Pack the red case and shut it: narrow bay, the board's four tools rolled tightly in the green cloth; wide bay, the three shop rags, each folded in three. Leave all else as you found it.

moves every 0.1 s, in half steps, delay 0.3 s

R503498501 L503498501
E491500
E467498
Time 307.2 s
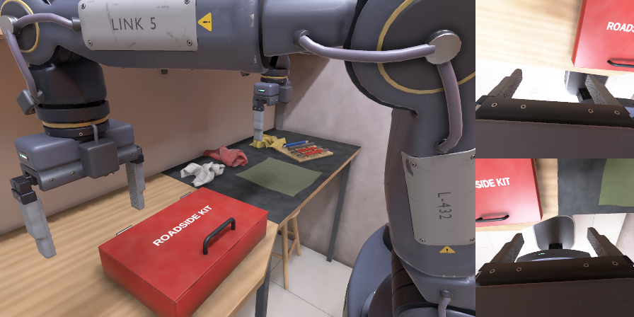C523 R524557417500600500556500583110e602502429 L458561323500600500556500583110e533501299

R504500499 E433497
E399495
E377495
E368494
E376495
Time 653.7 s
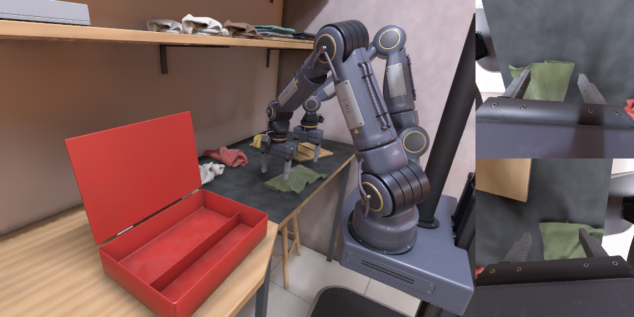C523 R575611511501600500576500436082e629498494 L538611468500600500424500564082e559502411

R498518497500504500500 L495518503500506500500
R498518497500502500500 L498520501
R501518497500502500500 L499518498
R499518498 L501518497
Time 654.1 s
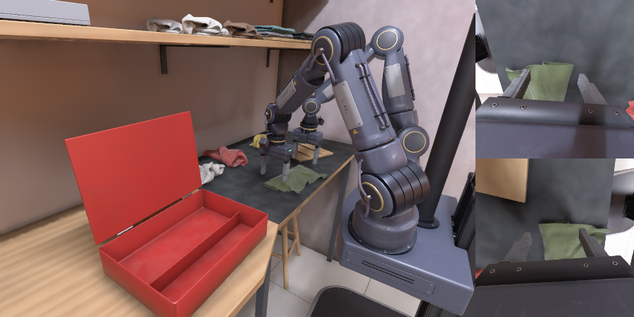C523 R575614510500600500575500433082e627499495 L537613468500600500425500566082e558504413

R502518499 L500518500
R502518499 L502518499
R502518499 L502518499
R501518497 L502520499
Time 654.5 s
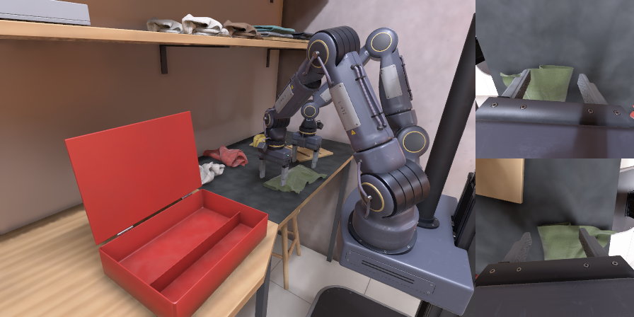C523 R574618510500600500573500432082e623500495 L536618469500600500426500568082e557505415

R501518497 L502518499
R502512499 L501510497
hold
hold
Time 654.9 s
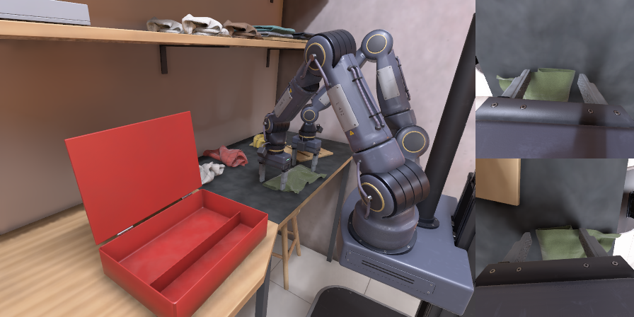C523 R574622510500600500574500432082e620501496 L536622469500600500426500568082e556507418

R502500499500500500491 L502498499501500502491
hold
hold
hold
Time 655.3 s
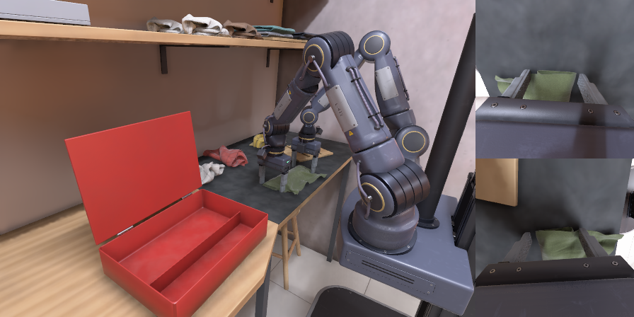C523 R574623510500600500573500432082e619502496 L536623469500600500426500568082e556508418

L500500500
R498500501501500502493 L500500500500502500492
hold
L502498499500500500500
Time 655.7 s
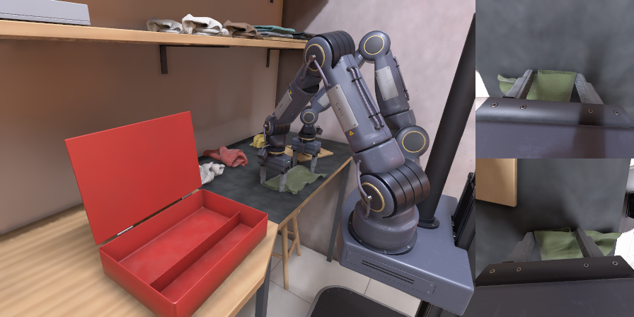C523 R575623510501600499573499432073e619502496 L537623469500600500426500567073e556507418

R500500500
R500500500503500501490 L501500497500500500493
R500500500503500501490
R498500501501500502500
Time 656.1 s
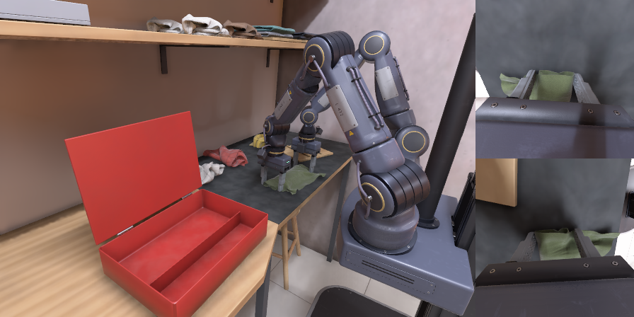C523 R575623510501600499574499432066e619502496 L537623469500600500427500568065e556508418

L500498500
R498500501501500502494 L500498500500500500493
hold
R500500500
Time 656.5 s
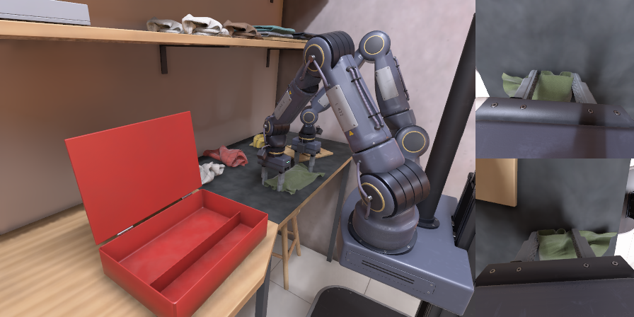C523 R575623510501600499574499432057e619502496 L536623469500600500427500568058e556508418

hold
R500500500501500502493 L502500499500500500493
hold
hold
hold
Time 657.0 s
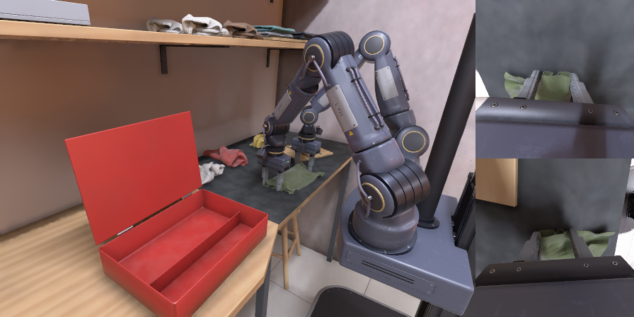C523 R575623510501600500574499432051e619502496 L536623469500600500427500568051e556508418

R500500500501500502492 L502498499500500500492
hold
hold
hold
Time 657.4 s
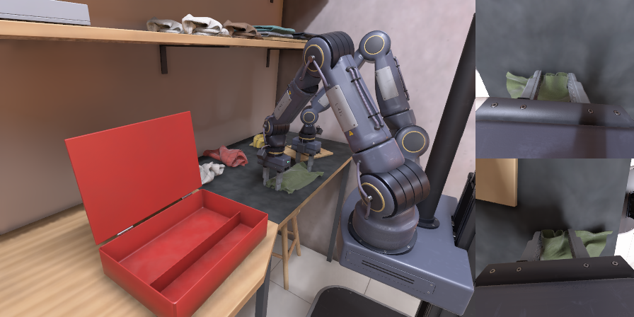C523 R575623510500600499574499432038e619502496 L536623469500600500427500568037e556508419

R498502501503500501493 L502500499501500502493
hold
R498502501
hold
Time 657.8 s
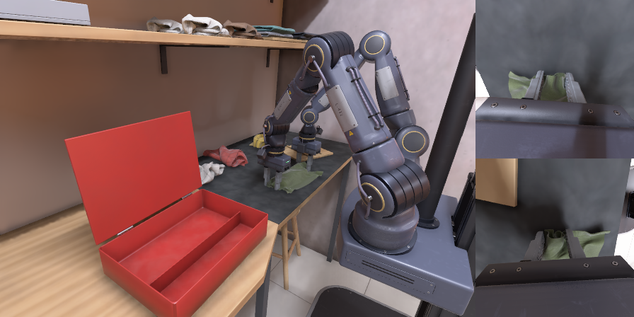C523 R575623510500600499574499433031e619502496 L536623469500600500427500568030e556508419

R498502501501502502492 L499498498500500500493
hold
R498502501501500502500
L502500499
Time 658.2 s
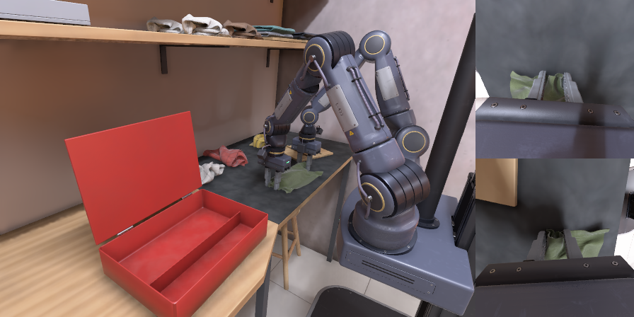C523 R575623510501600500574499432024e619502496 L537623469500600500427500568023e556507419

R498502501501500502492 L502500499500500500493
hold
hold
hold
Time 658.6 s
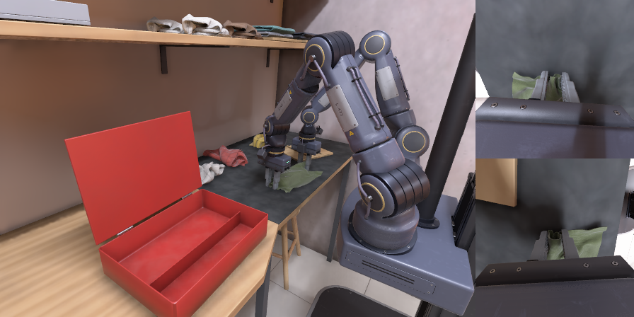C523 R575623510501600500574499432017e619502496 L536623469500600500427500568016e556507418

R498502501501500502492 L502500499500500500492
R498502501501500502492 L502500499500500500492
hold
hold
hold
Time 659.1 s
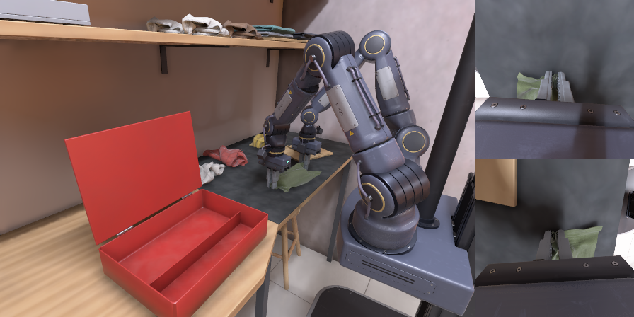C523 R575623510500600499574499432009e619502496 L536623469500600500427500568008e556507418

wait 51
R498498501 L502496499
R498494501 L502494499
R498492501 L503492501
R499490498 L501490502
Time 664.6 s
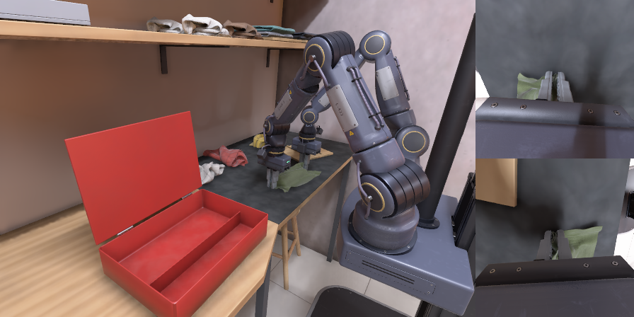C523 R575623510500600499574499432009e619502496 L536623469500600500427500568008e556507418

R499490498 L501490502
R501490497 L502490499
R501490497 L502488499
R501490497 L502488499
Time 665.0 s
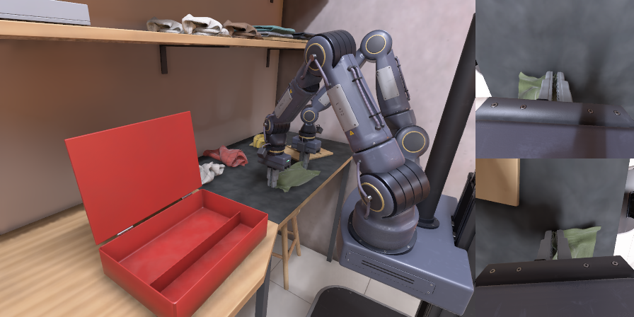C523 R574622510500600500574500432008e620501496 L536622469500600500427500568007e556507418

R500490500 L502490499
R500490500 L502490499
R501490497 L502490499e493500493
R501488497 L500490500
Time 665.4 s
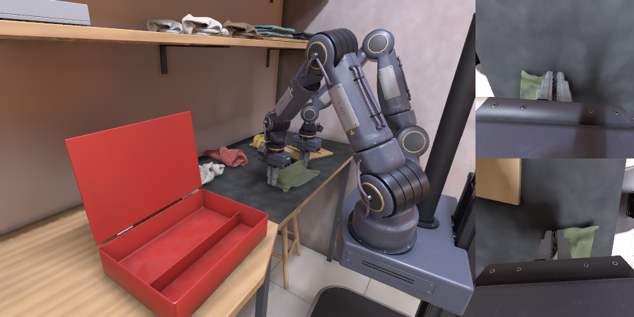C523 R574620510500600500574500432007e622500495 L536620469500600500427500568006e557506417

R501488497 L500490500
R502490499 L502490499
R502494499
L502496499
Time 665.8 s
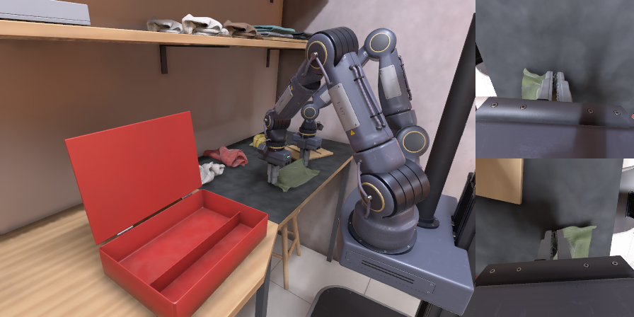C523 R574618510500600500574500432007e623500495 L536618469500600500427500568006e556506415

hold
hold
hold
hold
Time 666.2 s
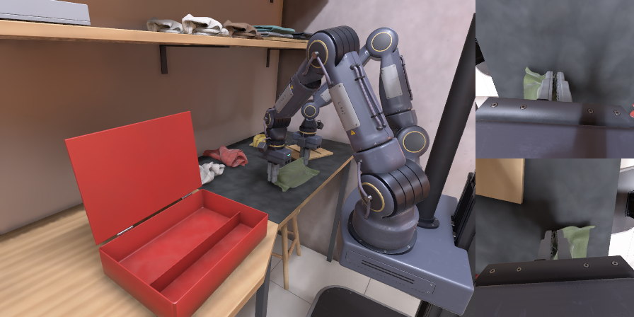C523 R575617510500600500574500432007e624499495 L536617469500600500427500568006e556505415

hold
R501484497 L501486497
R499472496 L499472496
R498464494 L501464494
R499464496 L501464494
R498464497 L501464497500498500500
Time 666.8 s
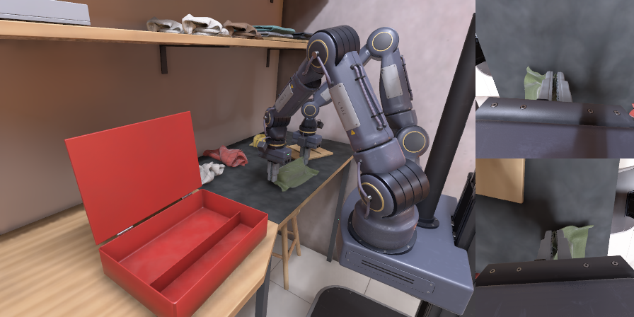C523 R574615510500600500574500432007e625499495 L536615469500600500427500568006e557505414

R498466497 L501464497
R498466494 L499466496
R498466494500498500500 L498466494
R497466492 L499466491
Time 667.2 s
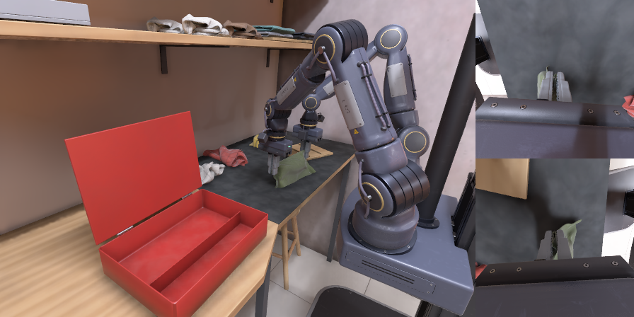C523 R574609510500600500574500432008e630497493 L536608468500600500426500567006e558502410

R493466490 L497468488
R490468485500498500500 L494468484502498499500
R488470482 L493470478500496500500
R488470479500498500500 L492470477500496500500
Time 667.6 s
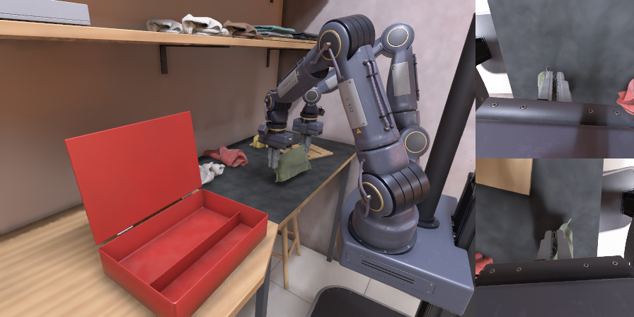C523 R573602509500600500574500433007e634496492 L536601467500600500426500567006e560501406

R485470478500498500500 L492470477
R485470478500496500500 L490470475500498500500
R487472480 L492472477500498500500
R493482486 L496482486
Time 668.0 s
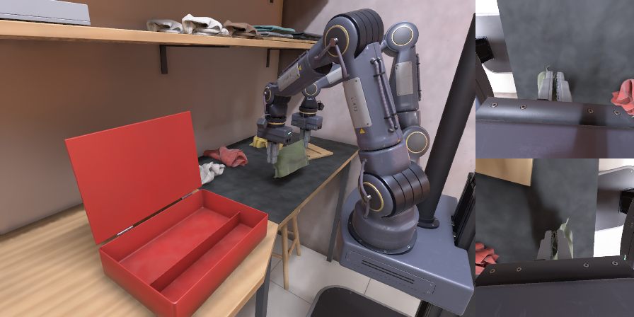C523 R571596505500600500575500434007e636496491 L534595463500600500425500566006e561499401

hold
hold
hold
hold
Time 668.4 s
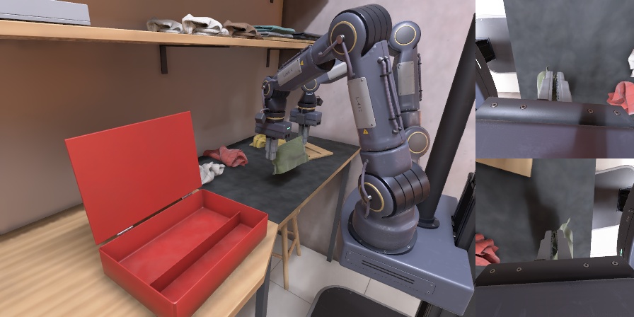C523 R568591502500600500576500435007e636495490 L532591459500600500424500565006e562497396

hold
hold
hold
hold
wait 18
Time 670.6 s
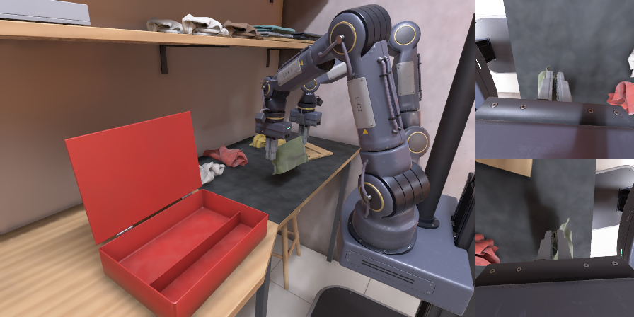C523 R568591502500600500576500435007e636495490 L532591459500600500424500565006e562497396

hold
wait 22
R487492485502498503500 L491492482503498501500
R473484470503498505500 L478486467505496504500
R466482460504498507500 L469482458506496506500
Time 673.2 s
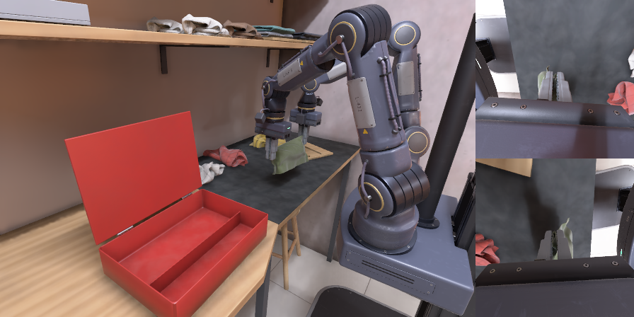C523 R568591502500600500576500435007e636495490 L532591459500600500424500565006e562497396

R466482460504498507500 L470482460504498507500
R465482463504496507500 L472482461504498507500
R467482465504496507500 L470484462504498507500
R466486460504498507500 L469484458503498505500
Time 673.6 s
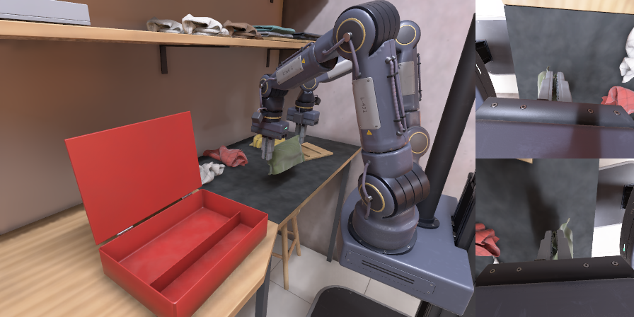C523 R563589496497600503577504436007e635495488 L527589453497600503423496563006e563496390

R464488457502498506500 L469488454503498505500
R460490452502498506500 L464490450506498506500
R458494449504498507500 L462492446506498506500
R457496442504498507500 L459496443503498505500
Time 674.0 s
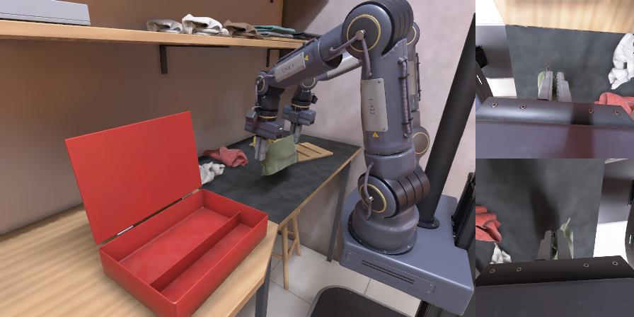C523 R555586489493600506578510438007e631495485 L520586445493600505422491562006e564496383

R457498442503498505500 L460498440503498505500
R455498441502498506500 L459498439503498505500
R455498441503498508500 L459496439503498505500
R455498441503498508500 L457496440503498505500
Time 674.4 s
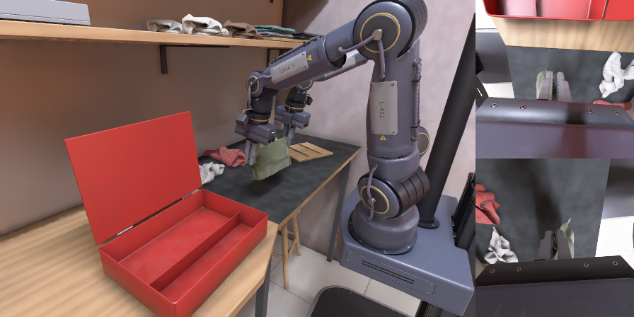C523 R546585478489599509578514440007e625495480 L512585433489599509422486561006e566496375

R454498442504498507500 L458498441504498507500
R454498442504498507500 L457498440503498508500
R455498441504498507500 L459498439502498506500
R457498442502498506500 L460496440503498505500
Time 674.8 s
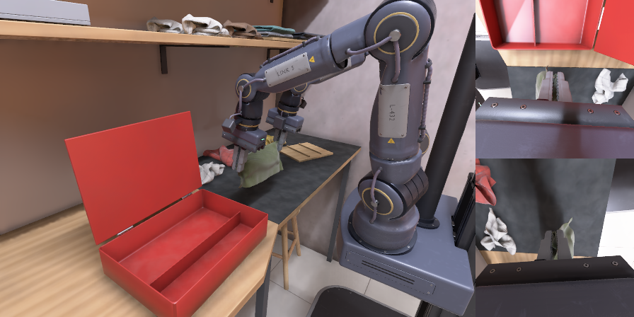C523 R538585467485598511579518441007e618497474 L504585422486598511422482559006e567496369

R457498442502498506500 L460498440504498507500
R455498441504498507500 L458498441504498507500
R455498441504498507500 L457496440504498507500
R454496442504498507500 L459496439503498505500
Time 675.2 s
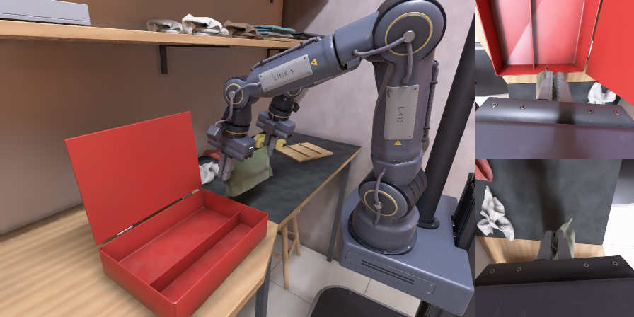C523 R526585453481597513579523443007e610500465 L493585408481597514422477558006e568496367

R456496445503498508500e462530465 L461498442503498505500
R455498441503498508500e461534464 L458498441503498505500
R457498442502498506500 L459498443504498507500
R455498441503498505500 L460498440504498507500
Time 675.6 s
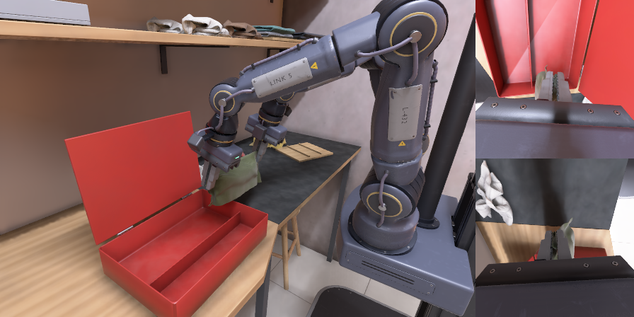C523 R516585441477596517578528444007e602505456 L484585395477596516422472556006e567497366

R458498444504498507500 L461498442503498505500
R462500451 L464498450502498503500
R467500457501498504500 L468500456502498503500
R470504462 L472502461
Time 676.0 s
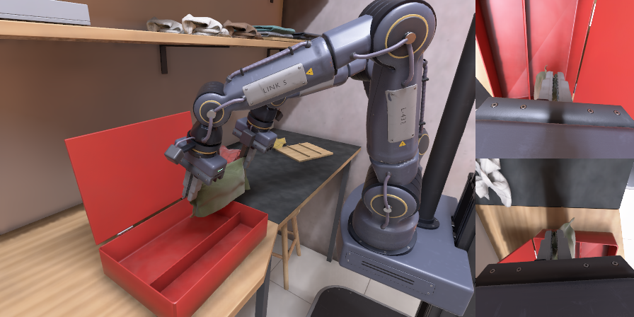C523 R507585429474595519578532446007e594513448 L475585382473595519422467554006e563498367

R473504463 L473504463501500502500
R474504465501500502500 L474504465
R474504465 L475504466501500502500
R476506468501500504500 L477506470
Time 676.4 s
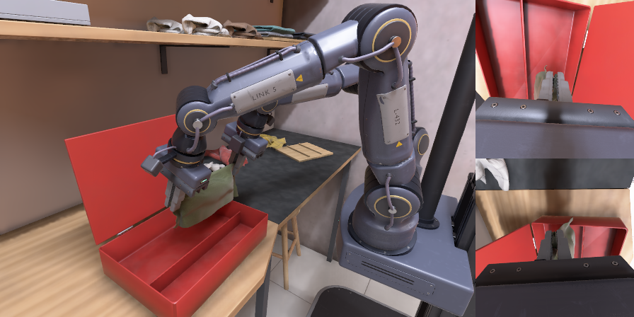C523 R499586419472594519578534447007e588521441 L468586373472594520422465553006e557500368

R479512473 L482510473
R489520483 L490520485
R497530495500500500500 L497528495
R501532502 L503532501
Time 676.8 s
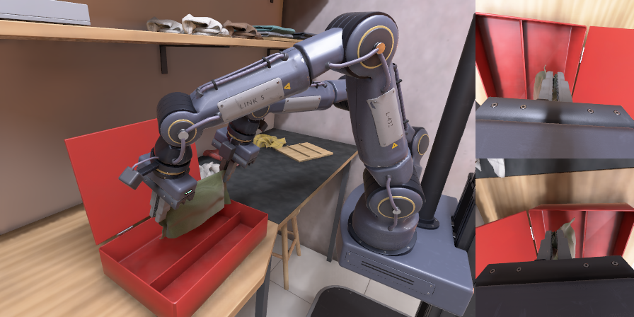C523 R494588412470593520577536447007e582532435 L462588366471594520423465553006e551503368

R503534501 L504532502
R504534499 L504534502
R503532501 L503532501
R503518501 L503520501
